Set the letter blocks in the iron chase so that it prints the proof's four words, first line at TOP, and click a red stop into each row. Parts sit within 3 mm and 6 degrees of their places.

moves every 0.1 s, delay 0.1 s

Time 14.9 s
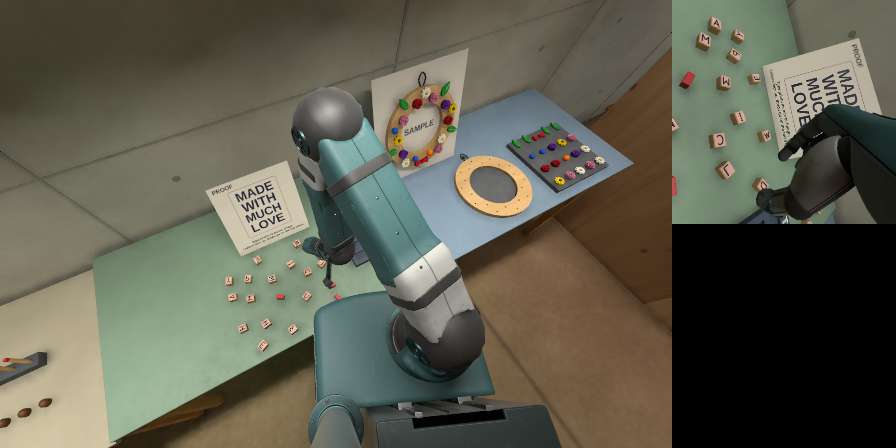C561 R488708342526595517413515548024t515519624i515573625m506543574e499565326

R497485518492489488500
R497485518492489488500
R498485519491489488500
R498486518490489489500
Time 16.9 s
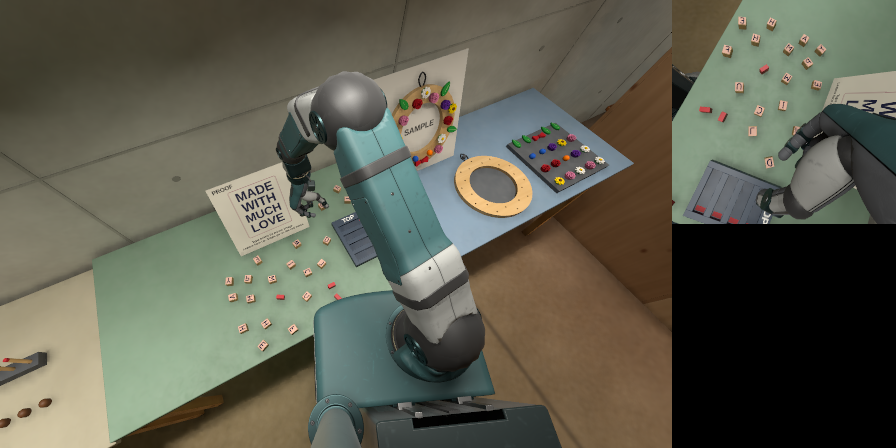C561 R486684367566575498426564482025t515519624i515574625m506543574e504561327

R497478501504543496500
R498481500504546495500
R498488500503546495500
R499495500503546495500
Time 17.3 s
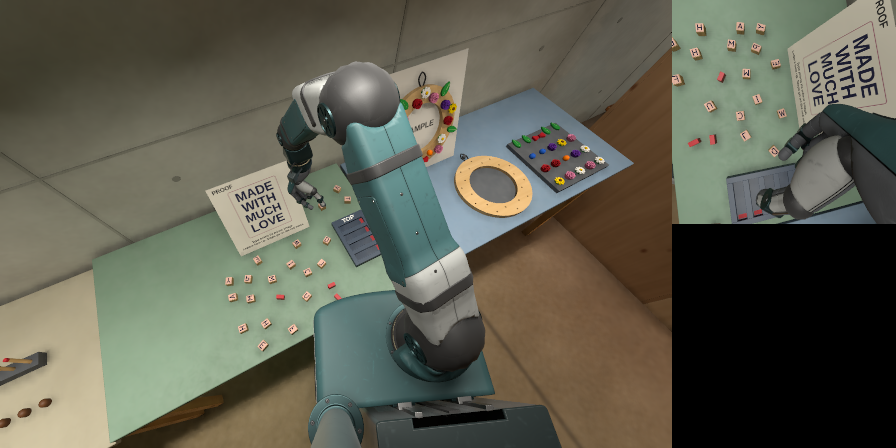C561 R484675366558572463434569530025t515519624i515574625m506543574e508557325

R499498499504547495500
R499499498504546495500
R500500497503546495500
R500500497503546496500
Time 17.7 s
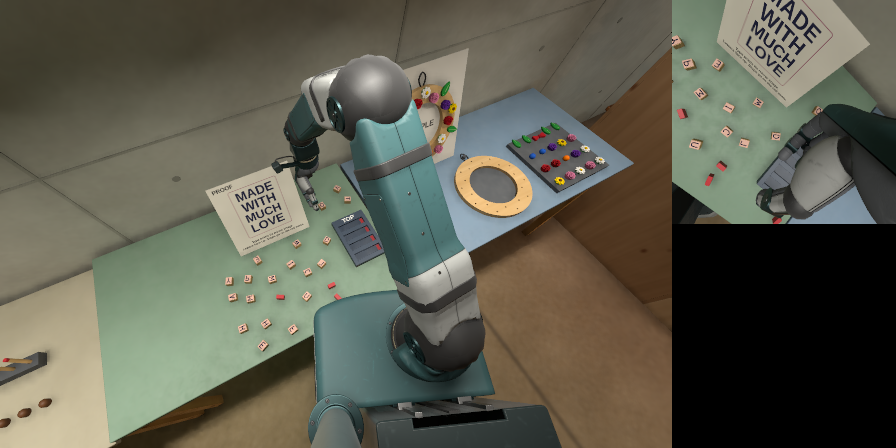C561 R483674365531572438468570564025t515519624i515574625m506543574e510555324

R500500496504545496500
R500500495503545496500
R499499494503544496500
R499499494503543496500
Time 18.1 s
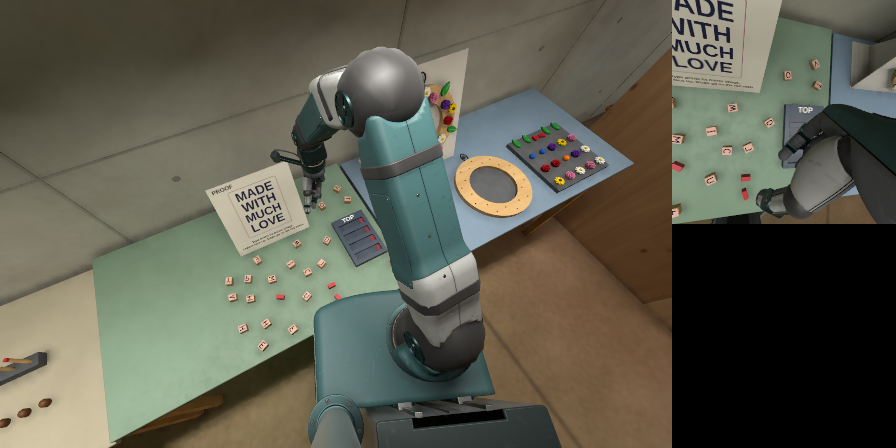C561 R481674363485575435528566570025t515519624i515574625m506543574e513551322

R498499494503541496500
R498500494502538496500
R499500495502528497500
R499500497501518498500
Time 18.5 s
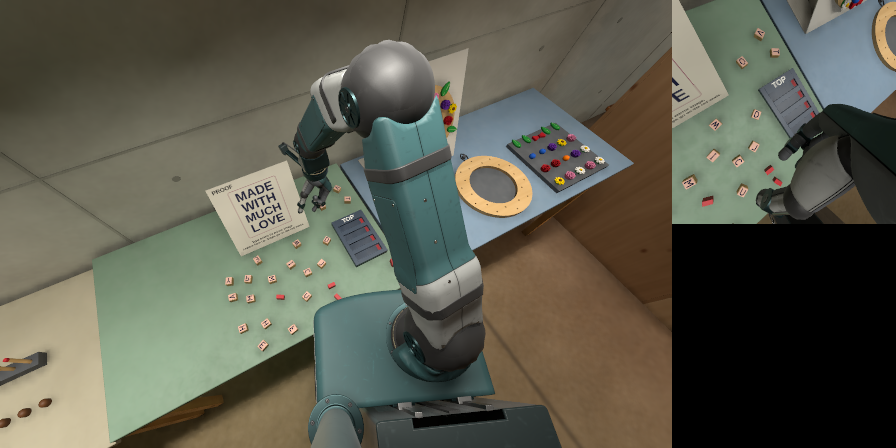C561 R480674362455579457567561542025t515519624i515574625m506543574e514548318

R499500499501509499500
R500500499
hold
hold
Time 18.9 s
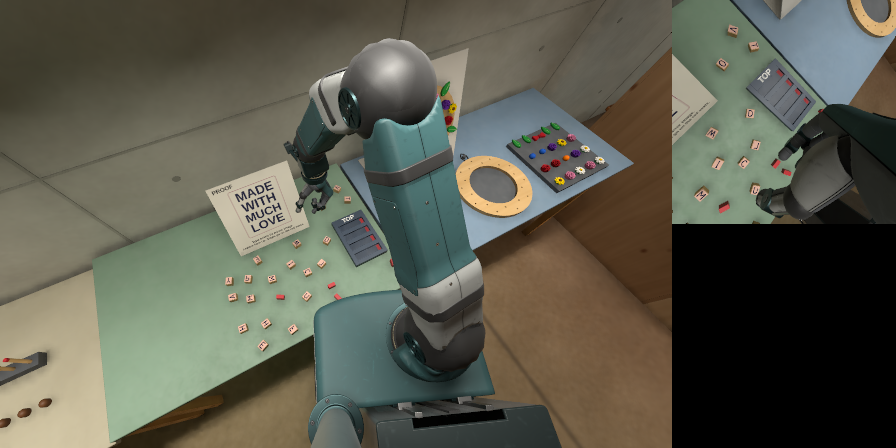C561 R479674361450580467574559530025t515519624i515574625m506543574e514547317

R499500500502503501500
R496500500505508502500
R493500499508514504500
R490501498511520506500
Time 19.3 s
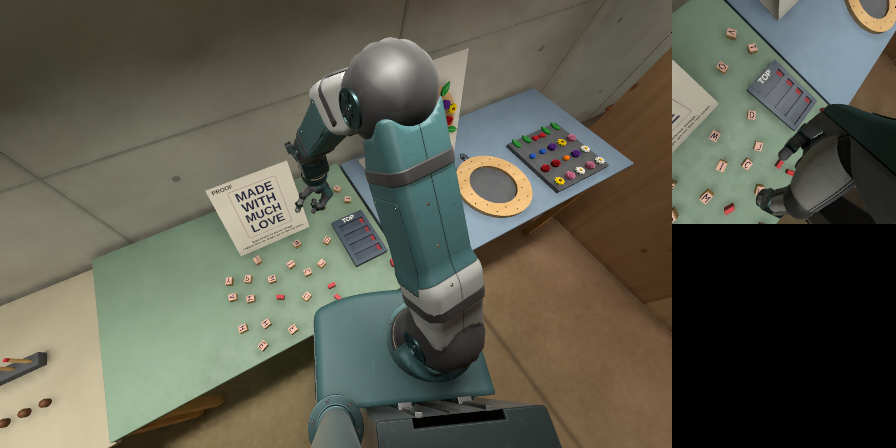C561 R478674361447580472575560528025t515519624i515574625m506543574e514546315

R489505498513523509500
R488509498513524511500
R488512499511524513500
R488513499509522513500
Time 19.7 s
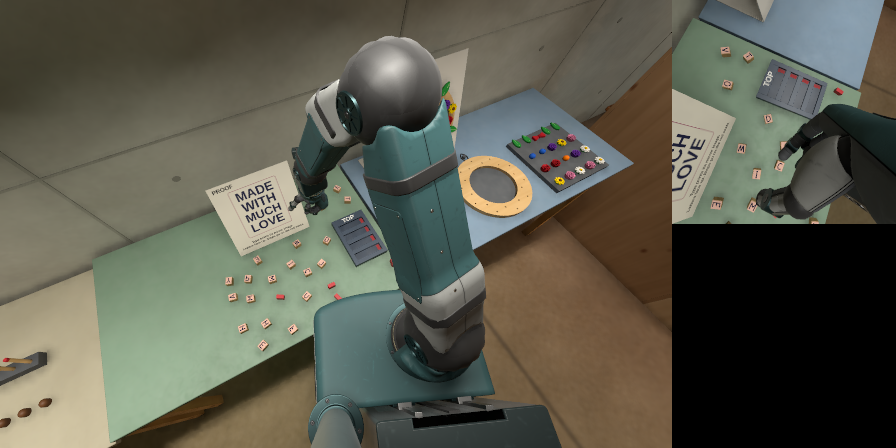C561 R473676362433574506574566514025t515519624i515574625m506543574e512544312

R491511499506516511500
R495507499504510507500
R498503499502505504500
hold
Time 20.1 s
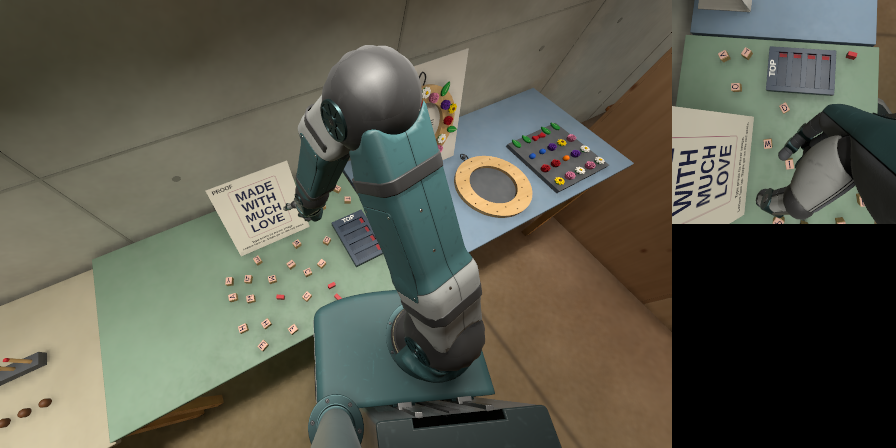C561 R469680363427561530565576504025t515519624i515574625m506543574e509546313

hold
hold
R496500501502494499500
R492500502504487497500
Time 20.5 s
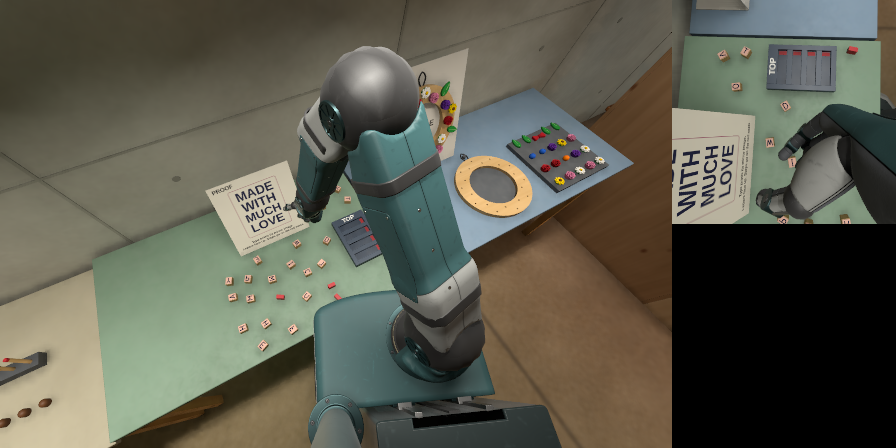C561 R468680362427560531564576503025t515519624i515574625m506543574e508546313

R485500502507477495500
R477500502511467494500
R471503502515461492500
R469510501516459491500
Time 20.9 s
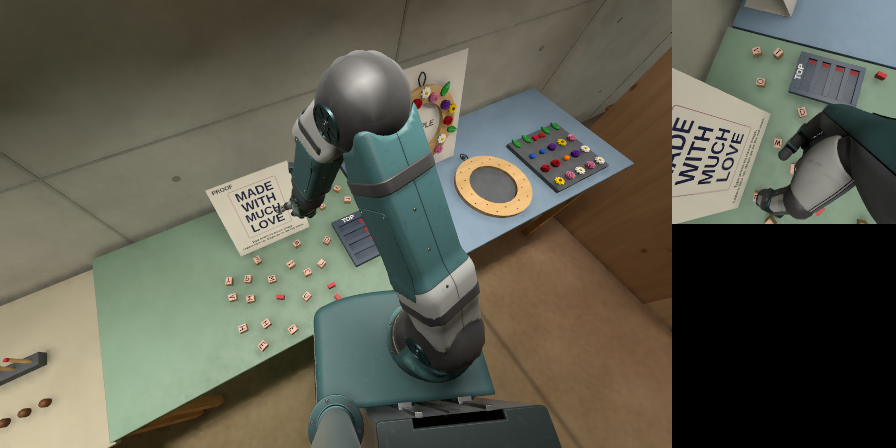C561 R462680363423563513563570533025t515519624i515574625m506543574e506548313

R468521500517458490500
R467531498518458490500
R467539497519458490500
R466542495520458489500
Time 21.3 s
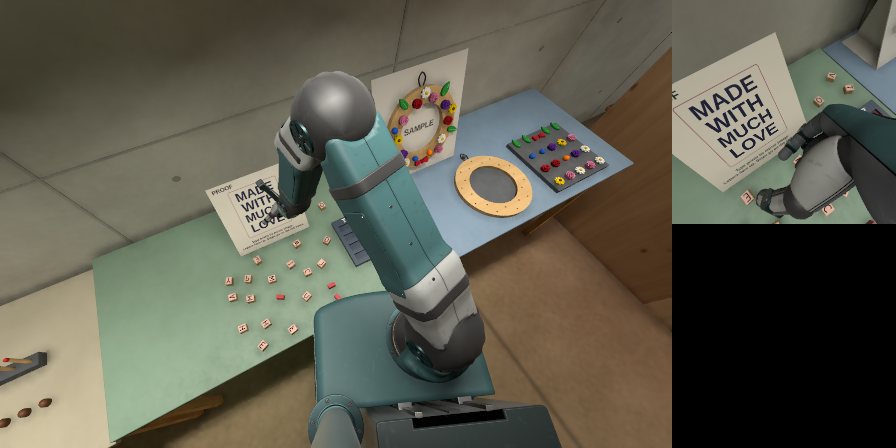C561 R448689362435574484535548581025t515519624i515574625m506543574e498557318

R466544493520458489500
R466544491521458489500
R467542490521460490500
R470538490520464491500
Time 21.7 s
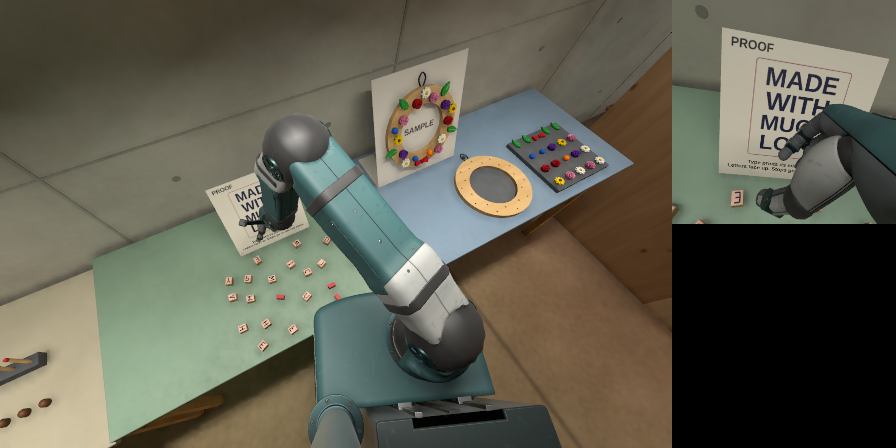C561 R435708359464590476481518597025t515519624i515574625m506543574e485575322

R478529491516473493500
R486518494510483496500
R494508496505492499500
R498502498
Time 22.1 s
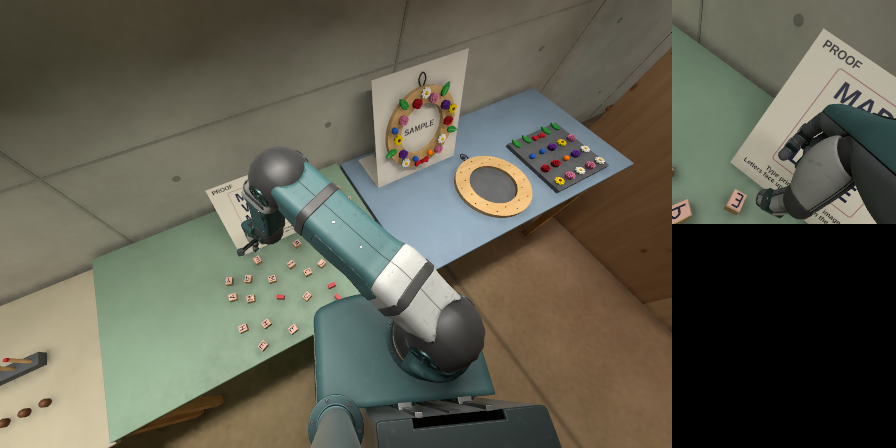C561 R426721356483598487444501583025t515519624i515574625m506543574e478588321

hold
R500500500
hold
R501504500e500504500
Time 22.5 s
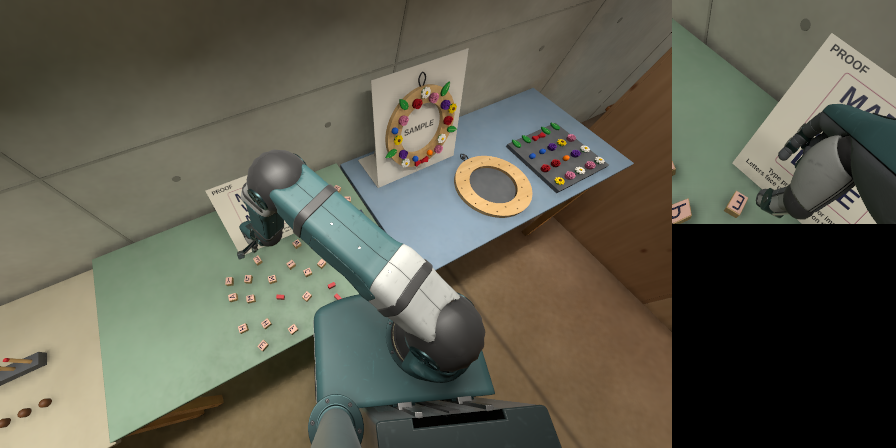C561 R425722356483598488443500582025t515519624i515574625m506543574e477589321

R501511500e500511500
R500519500e500518500
R500524500e499524500
R500525500e499525501
